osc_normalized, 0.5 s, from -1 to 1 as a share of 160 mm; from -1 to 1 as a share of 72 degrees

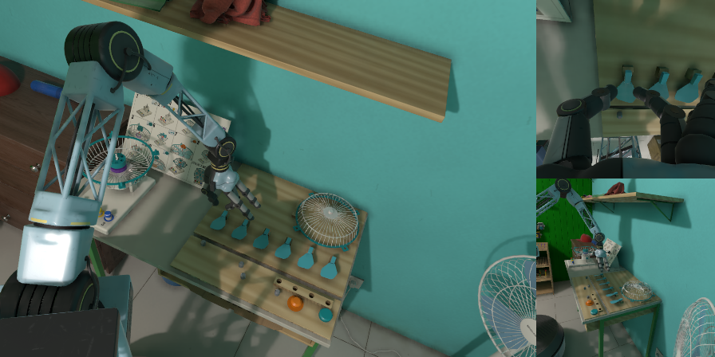R 562 -384 101, -5 -8 -100, -52 -85 10, 26, tips 0 -26 176, 30 125 157, 0 23 178, -30 124 157. Camera -314 -245 1151, 67 -22 -71, -18 -97 14

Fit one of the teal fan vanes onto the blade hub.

[-0.025, -0.052, -0.102, 0.001, 0.000, -0.030, 0.66, 0.000, 0.000, 0.000, 0.000, 0.000, 0.000, 0.000, 0.000, 0.000, 0.000, 0.000, 0.000]
